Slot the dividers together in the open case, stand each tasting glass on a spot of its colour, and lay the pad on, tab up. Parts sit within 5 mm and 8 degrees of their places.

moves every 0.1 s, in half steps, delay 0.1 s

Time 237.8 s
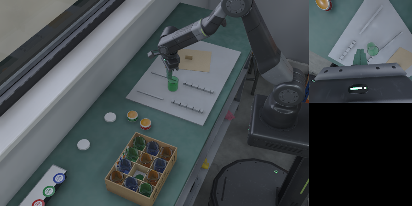C546 R513777555500600500469500595009e568653518

R515534580500498500511
R515534574
R513534559501500502504
R509528537
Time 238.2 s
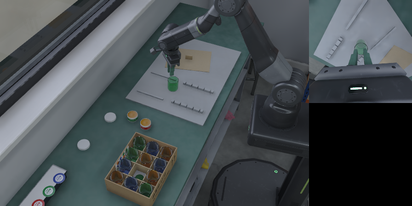C546 R516784571501600500468500595017e565659529

R506520519500500500500
R502510506
hold
hold
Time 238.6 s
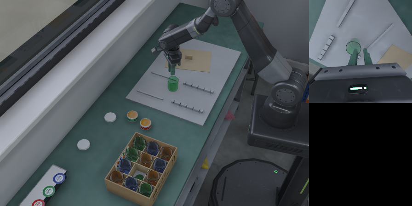C546 R517789577500600500468501595018e563663534

hold
R501506497
R501516497
R502528499
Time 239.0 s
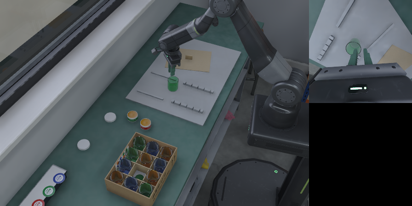C546 R517790577500600500468500595018e563663534

R502534499
R502532499
R501520497
R501510497
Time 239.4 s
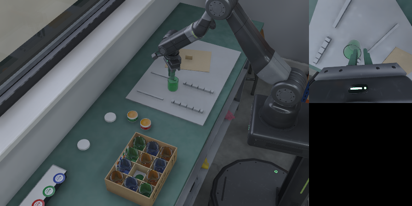C546 R517797577500600500468500595018e560667535

hold
hold
R502496499501500502482
hold
